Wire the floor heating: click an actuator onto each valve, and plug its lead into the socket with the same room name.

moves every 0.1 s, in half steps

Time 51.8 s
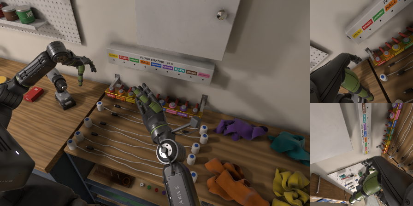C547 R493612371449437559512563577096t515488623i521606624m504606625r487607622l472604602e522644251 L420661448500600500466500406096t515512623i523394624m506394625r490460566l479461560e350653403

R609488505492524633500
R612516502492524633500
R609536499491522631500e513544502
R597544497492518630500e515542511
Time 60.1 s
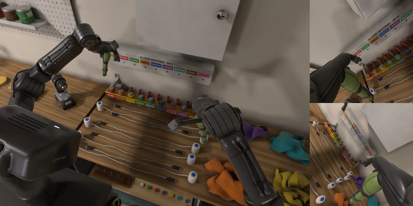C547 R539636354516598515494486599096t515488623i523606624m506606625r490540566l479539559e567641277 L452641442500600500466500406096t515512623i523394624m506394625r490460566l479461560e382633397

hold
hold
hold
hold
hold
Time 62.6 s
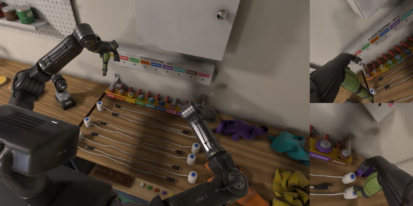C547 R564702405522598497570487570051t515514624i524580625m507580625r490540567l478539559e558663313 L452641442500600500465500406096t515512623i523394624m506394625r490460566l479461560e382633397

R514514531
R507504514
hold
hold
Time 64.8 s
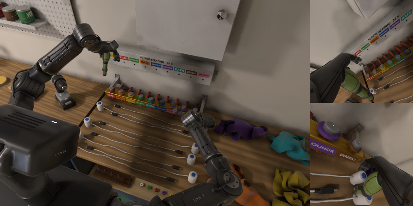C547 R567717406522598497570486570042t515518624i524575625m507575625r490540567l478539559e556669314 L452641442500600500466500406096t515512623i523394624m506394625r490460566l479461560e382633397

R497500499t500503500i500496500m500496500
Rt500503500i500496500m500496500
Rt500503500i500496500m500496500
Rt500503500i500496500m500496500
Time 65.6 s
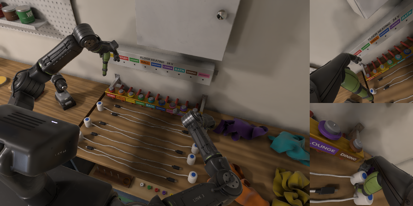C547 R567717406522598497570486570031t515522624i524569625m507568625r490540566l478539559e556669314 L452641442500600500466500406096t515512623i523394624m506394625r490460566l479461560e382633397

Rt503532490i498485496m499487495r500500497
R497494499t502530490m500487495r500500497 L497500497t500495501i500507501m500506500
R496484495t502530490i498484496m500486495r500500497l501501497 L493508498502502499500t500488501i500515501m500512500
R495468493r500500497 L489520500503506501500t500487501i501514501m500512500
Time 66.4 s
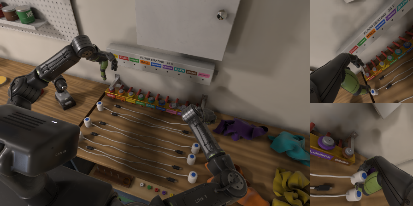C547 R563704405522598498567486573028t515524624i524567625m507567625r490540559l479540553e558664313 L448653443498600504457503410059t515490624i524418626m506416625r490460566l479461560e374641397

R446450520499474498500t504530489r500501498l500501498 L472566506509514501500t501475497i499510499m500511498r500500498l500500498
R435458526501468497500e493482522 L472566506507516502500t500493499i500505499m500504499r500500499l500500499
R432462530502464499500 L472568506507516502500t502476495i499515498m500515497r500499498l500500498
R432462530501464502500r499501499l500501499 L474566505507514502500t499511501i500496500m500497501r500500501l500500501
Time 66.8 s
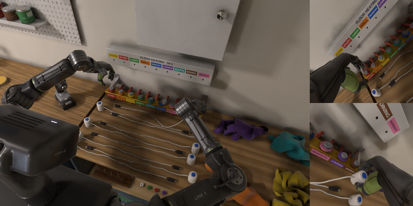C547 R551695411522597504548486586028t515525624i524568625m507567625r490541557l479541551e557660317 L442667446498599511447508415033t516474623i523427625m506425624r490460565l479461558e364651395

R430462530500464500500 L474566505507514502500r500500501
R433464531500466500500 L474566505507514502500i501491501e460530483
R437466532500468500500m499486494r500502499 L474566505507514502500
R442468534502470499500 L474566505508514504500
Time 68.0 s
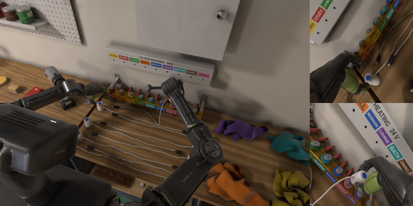C547 R527686436519598511512486598028t515525624i524568625m506567625r490543556l478542550e543656336 L427703452497598522430514430051t515486624i524420625m506420625r490460566l479461559e345666385

hold
R501498497
hold
hold
R501498497 L500496496
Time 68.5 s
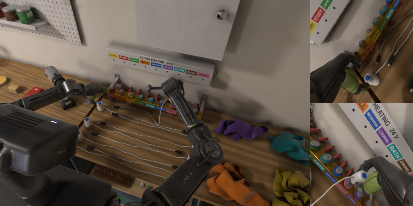C547 R527686436519598512512486598028t515525624i524568625m506567625r490543556l478542550e543656336 L427703451497598522430514430051t515486624i524420625m506420625r490460566l479461559e345666385

L500494496
R502498495
L501496497
hold
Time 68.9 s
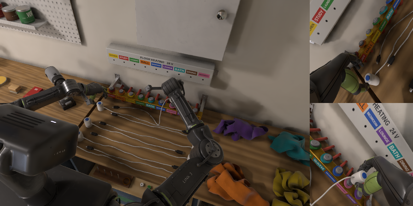C547 R527686436519598512512486598028t515525624i524568625m506567625r490543556l478542550e544656336 L427703451497597522430514430051t515486624i524420625m506420625r490460566l479461559e345666385

hold
R501504497501500502500
R502512495500500504500
R504524492500500506500
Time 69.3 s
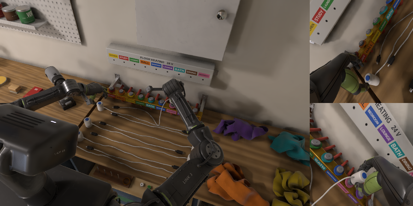C547 R528689435517598511512486598028t515525624i524568625m506567625r490543556l478542550e544657336 L427703451497598522430514430051t515486624i524420625m506420625r490460566l479461559e345666385

R504530492500500506500
R502530495
R503528497
R501528497
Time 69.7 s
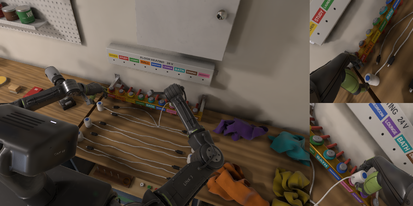C547 R528694435515598513512486598027t515525624i524568625m506567625r490543556l478542550e545661334 L427702451497597522430514430051t515486624i524420625m506420625r490460566l479461559e345666385

R500536496498500501500
R503540497
R504540499
R504540499
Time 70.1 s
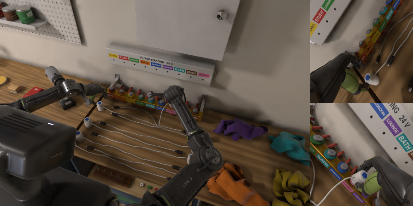C547 R528695435515598513512485598027t513525623i524568625m506568624r490543556l478542550e544662334 L427702451498597522430514430051t515486624i524420625m506420625r490460566l479461559e346666385

R503536497
R502522495
R503512497
R501502497
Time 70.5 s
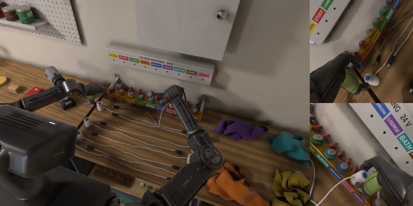C547 R528695435514598512512486598028t514525623i524568625m506568624r490543556l478542550e544662334 L427703451497598522430514430051t515486624i524420625m506420625r490460566l479461559e346666385

R500494496
R500494496
hold
hold
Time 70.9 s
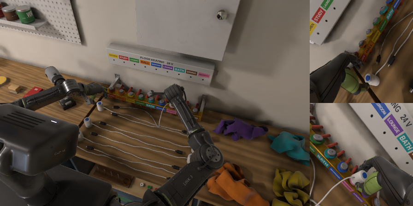C547 R528695435514598511512487598028t514525623i524568625m506568625r490543556l478542550e544661334 L427703451497598522430514430051t515486624i524420625m506420625r490460566l479461559e345666385

hold
Rt502523494i498489497m500489497 L497504497
Rt501508498i499496499m500496499 L495514498
Rt500499500i500501500m500501500 L493526498
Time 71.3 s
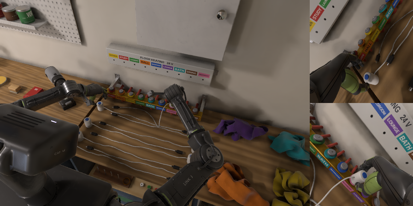C547 R528695435514598511512487598029t514525624i524569626m506569625r490543556l478542550e544661334 L426705451497597522430514430051t515486624i524420625m506420625r490460566l479461559e345666385

Rt500497500i500503500m500503500 L493534498
Rt500495500i500504500m500504500 L495536498
Rt501489500i500511499m500511499r500498504l500499503 L497532499t500494500i500505500m500505500
Rt501491501i500509500m500509500r500499504 L499524498
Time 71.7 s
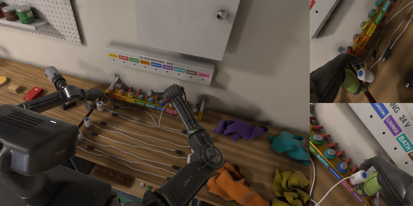C547 R528694435514598511512487598046t514517624i524577625m506577625r490542558l478541552e545661334 L425713452497598522430514430045t515483624i524423625m506423625r490460566l479461559e344669383

Ri500505500m500505500r500498507l501498506 L499512498i500505500m500505500
Rt500499500l500499503 L501504497t500496500i500505500m500505500
Rr500500504 L501500497t500497500i500505500m500505500
Rr500500502l500500502 Lt500497500i500505500m500505500
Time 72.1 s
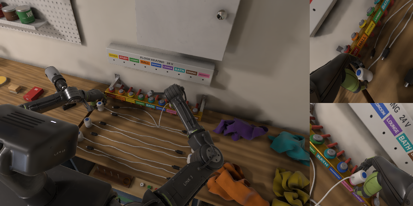C547 R528695435514598511512487598051t515514624i524580625m506580625r490541564l478540556e545661334 L425714452497597522430514430034t515478624i524429625m506429625r490460566l479461559e344670383

Rr500500502 Lt500497500i500505500m500505500
Lt500496500i500505500m500505500
Rr500500501l501500502 Lt500501500i499500500m500505500
Rr500500501 Lt501494499i499504499m500502499
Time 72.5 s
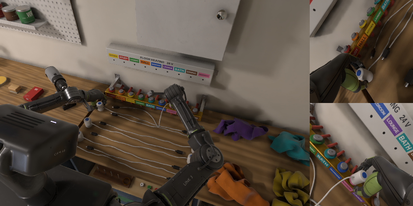C547 R528695435514598511512487598051t515514624i524580625m506580625r490540565l479539559e544661334 L425714452497597522430514430031t515479625i524431626m506433626r490460566l479461559e344670383

Lt502482495i499509497m500506497r500499498l500500498
Lt502476493i499512497m500508496r500500497l501500497
Lt502478494
R501496497 L499496498t502477494i498512497m500510497r500500497l501499497
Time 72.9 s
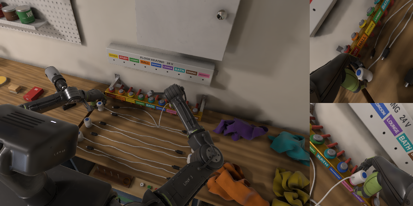C547 R528695435514598511512487598051t515514624i524580625m506580625r490540566l479539559e544661334 L425714452497598522430514430028t515476624i524432625m506433625r490460563l479461557e344670383

R501486497 L499484498i498513497r500500497
R500476496 L501468497t503476493l500500498
R498462490e504476500 L503448497500502500500m500510496r500500497l500500498
R501452478 L507434497500504500500t503474492i498514496m500511496l500500498
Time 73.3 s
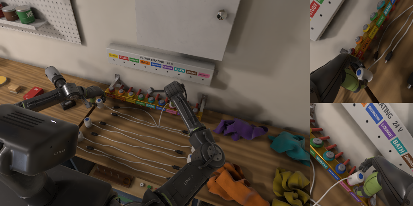C547 R528689434514598511513487598051t515514624i524580625m506580625r490540566l479539559e545659334 L425706452498598522430514430028t515475624i524432626m506434625r491460559l479460554e344668384

R501452457 L520432497500512500500t503471490i498516495m499513495r500499497l500499498
R502464437 L536440493500520500500t503470489m499514494l500499498e522476519
R516482424500496500500 L550452492500526500500e532476524
R532502420499494498500 L561462492500532500500i497516495r499499499l500499499e541486525
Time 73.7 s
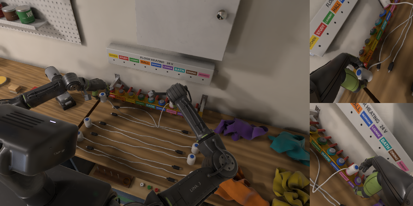C547 R530683420515598512511486598051t515514624i524580625m506580625r490540566l479539559e552656326 L434695451501598522419514443027t514475624i525432626m506434625r491459557l479459552e348663387

R554522427499492498500 L565468491500534500500
R569536438499488498500 L565468491502534499500
R575540442501486497500 L563468492502534499500r500499499
R575542444500488496500 L561470492500534500500
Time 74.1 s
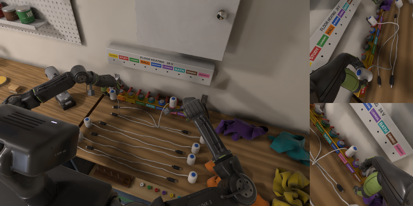C547 R545691407516598514502486599051t515514624i524580625m506580625r490540566l479539559e561659308 L449689449507598521407514466027t514475624i524432626m505434625r490458556l478459551e358661392

R576542446500488496500 L562472494500532500500
R573542449501490497500 L561474499500530500500
R566540454499494498500 L557482509500524500500
R557538459499496498500e508494452 L553490521502516499500
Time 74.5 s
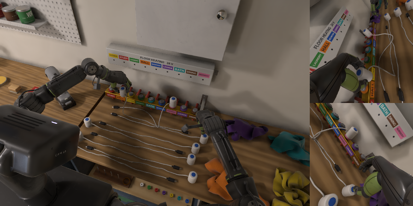C547 R560700396517598514495486599051t515514624i524580625m506580625r490540566l479539559e565661292 L462684450511598519402513486027t514475624i524432626m505434625r490458556l478459551e372659396

R541530472 L545500530
R523518483 L538504533
R509508490500500500500 L528504528
L515502518
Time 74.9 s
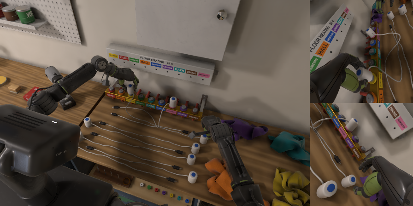C547 R565704393517598515494486599051t515514624i524580625m506580625r490540566l479539559e566660287 L471686457511598519402514487027t514475624i524432626m505434625r490458556l478459551e386657398

L505500507
hold
hold
hold
L497498499
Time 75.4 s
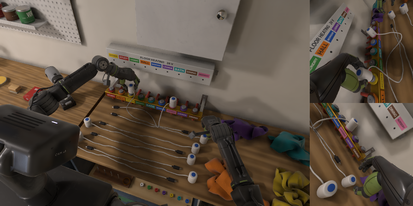C547 R565704393517598515494486599051t515514624i524580625m506580625r490540566l479539559e566660286 L471686457511597519402514487027t514475624i524432626m505434625r490458556l478459551e387657397

L497498499500502500500
R496496500
R494496500
hold
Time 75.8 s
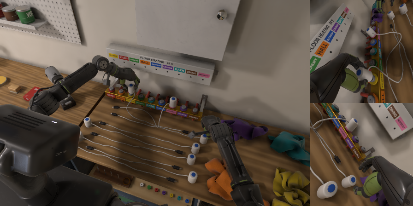C547 R565704393517598515494486599051t515514624i524580625m506580625r490540566l479539559e566660287 L471686457511598519402514488027t514475624i524432626m505434625r490458556l478459551e388657397

hold
hold
L495500498497500499500
L493506498496500500500
L493516498494500500500
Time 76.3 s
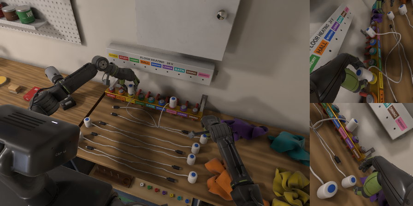C547 R565704393517598515494486599051t515514624i524580625m506580625r490540566l479539559e566660287 L470687457511598517402514488027t514475624i524432626m505434625r490458556l478459551e388658397

L493520498493500498500
L494524500
L496524500
L497528497
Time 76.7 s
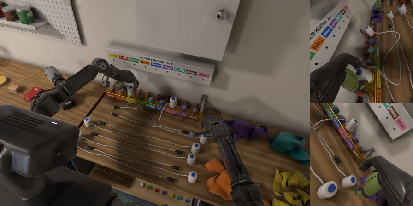C547 R565704393517597515494486599051t515514624i524580625m506580625r490540566l479539559e566660287 L470691457513598515402515487027t513475624i524433625m505434625r490458556l478459551e388660397

L497536497
L497538499
L497538499
hold
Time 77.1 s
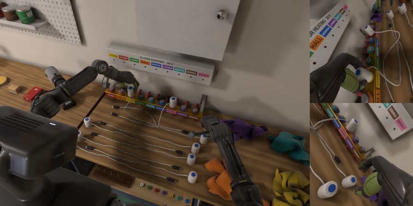C547 R565704393517597515494486599051t515514624i524580625m506580625r490540566l479539559e566660287 L470692457513598516402515487027t512475623i524433625m505434624r490458556l478459551e388661397

hold
L497524499
L497514499
L497504499
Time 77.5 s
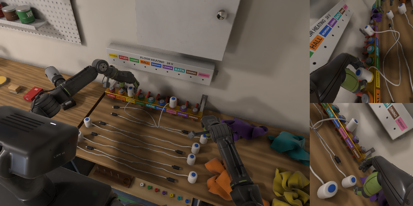C547 R565704393517598515494486599051t515514624i524580625m506580625r490540566l479539559e566660287 L470692457512598515402514487027t513475623i524433625m505434624r490458556l478459551e389660397

L497496497e499490503
L497494497
hold
hold
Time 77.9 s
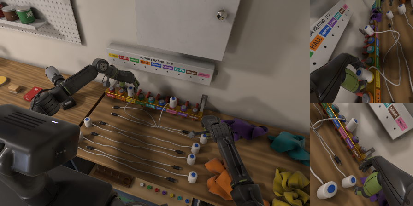C547 R565704393517598515494486599051t515514624i524580625m506580625r490540566l479539559e566660287 L470691457512598514402514487027t513475624i524433625m505434625r490458556l478459551e388659397

hold
hold
L494494496
L492494496
hold
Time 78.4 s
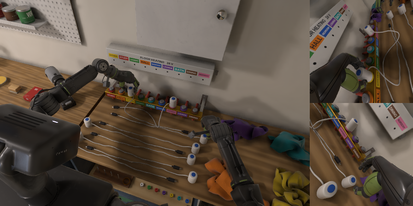C547 R565704393517598515494486599051t515514624i524580625m506580625r490540566l479539559e566660287 L470691457512598514402514487027t513475624i524433625m505434625r490458556l478459551e388659397

hold
R497504497 Lt502483496i499509498m500508497
R497516497 Lt500499500i500501500m500501500
R497530497 Lt500502500i500498500m500498500
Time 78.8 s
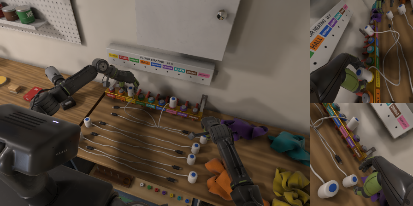C547 R565707393517598515494486599051t515514624i524580625m506580625r490540566l479539559e566660286 L470691457512598514402514487030t513476624i525431626m505432625r490458556l478459551e387659397

R497540497 Lt500504500i500497500m500497500
R497542499 Lt501509500i499492500m500492500r500501502l500501501
R497538499t500505500i500495500m500495500 Lt501510500i499489499m501488499r500501504
R497526499 Lt502507500i499492499l501502505
